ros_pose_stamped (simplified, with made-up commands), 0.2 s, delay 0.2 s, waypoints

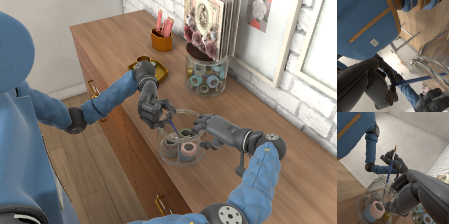R 555 12 890, -23 59 -77, -28 72 64, 21, tips 17 25 124, 25 64 125, 6 61 124, -15 71 121. L 474 45 976, 36 -93 -5, 93 36 3, 0, tips 17 -34 107, 24 -51 109, 6 -45 65, -13 -42 58. Camera 208 -477 1514, 34 67 -65, 88 -48 -3
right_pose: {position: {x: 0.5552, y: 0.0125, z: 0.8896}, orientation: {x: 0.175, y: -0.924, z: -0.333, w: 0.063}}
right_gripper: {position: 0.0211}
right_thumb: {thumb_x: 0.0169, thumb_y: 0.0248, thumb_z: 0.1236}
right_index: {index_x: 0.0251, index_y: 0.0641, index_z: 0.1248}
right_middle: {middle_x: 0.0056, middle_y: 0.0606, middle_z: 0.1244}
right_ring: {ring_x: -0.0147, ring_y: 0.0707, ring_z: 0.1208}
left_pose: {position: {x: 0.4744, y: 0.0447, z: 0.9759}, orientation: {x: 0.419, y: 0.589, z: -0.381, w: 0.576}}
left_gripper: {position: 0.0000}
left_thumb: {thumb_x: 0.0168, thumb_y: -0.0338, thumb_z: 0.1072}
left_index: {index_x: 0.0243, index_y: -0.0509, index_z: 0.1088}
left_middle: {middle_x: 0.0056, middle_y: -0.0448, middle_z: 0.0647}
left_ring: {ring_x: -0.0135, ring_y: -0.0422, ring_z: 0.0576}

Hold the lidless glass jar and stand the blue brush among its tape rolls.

right_pose: {position: {x: 0.5548, y: 0.0128, z: 0.8890}, orientation: {x: 0.170, y: -0.924, z: -0.337, w: 0.065}}
right_gripper: {position: 0.0066}
right_thumb: {thumb_x: 0.0179, thumb_y: 0.0319, thumb_z: 0.1225}
right_index: {index_x: 0.0250, index_y: 0.0601, index_z: 0.1238}
right_middle: {middle_x: 0.0056, middle_y: 0.0575, middle_z: 0.1234}
right_ring: {ring_x: -0.0148, ring_y: 0.0703, ring_z: 0.1209}
left_pose: {position: {x: 0.4720, y: 0.0402, z: 0.9559}, orientation: {x: 0.437, y: 0.581, z: -0.362, w: 0.584}}
left_gripper: {position: 0.0007}
left_thumb: {thumb_x: 0.0182, thumb_y: -0.0388, thumb_z: 0.1050}
left_index: {index_x: 0.0243, index_y: -0.0479, index_z: 0.1068}
left_middle: {middle_x: 0.0056, middle_y: -0.0449, middle_z: 0.0647}
left_ring: {ring_x: -0.0133, ring_y: -0.0418, ring_z: 0.0576}
